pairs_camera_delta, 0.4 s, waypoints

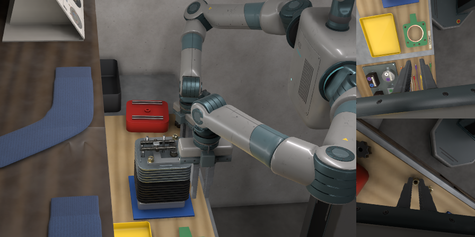R 28 100 2209, -6 81 58, 57 51 -65, 16. L 57 193 1553, -7 81 58, 99 -3 16, 22. Base. Camera 1394, 6 -81 -58

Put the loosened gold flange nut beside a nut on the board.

R: position x=+0 y=+0 z=-1 grip=+11 | L: position x=+0 y=+0 z=+0 | base forward=+0 left=+0 turn_left=+0.0
